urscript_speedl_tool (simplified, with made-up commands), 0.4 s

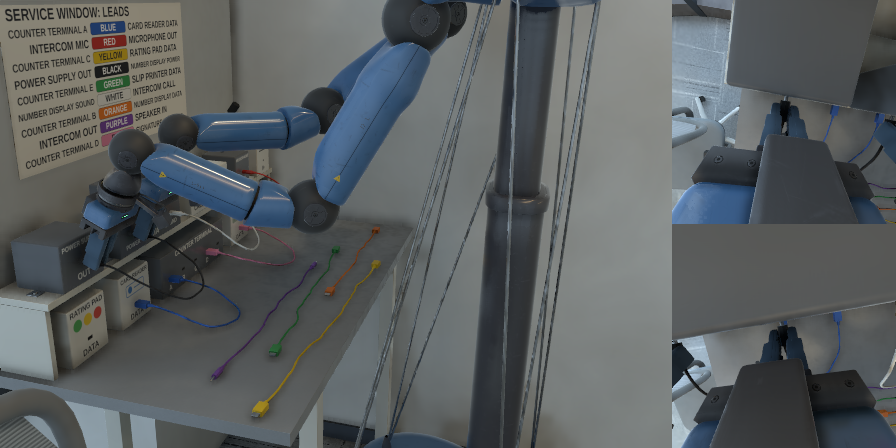R -379 455 1288, -39 91 12, 29 0 96, 12. L -425 455 1135, -40 91 12, 28 0 96, 12. Base. Camera 655, 0 32 95, 100 -1 0

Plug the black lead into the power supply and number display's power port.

right: speedl(in_tool([0.016, 0.000, 0.007, 0.00, 0.00, 0.00]), a=5)
right: rq_move(255)
left: speedl(in_tool([0.015, 0.000, 0.007, 0.00, 0.00, 0.00]), a=5)
left: rq_move(255)
set_base([-0.001, 0.000, 0.000])
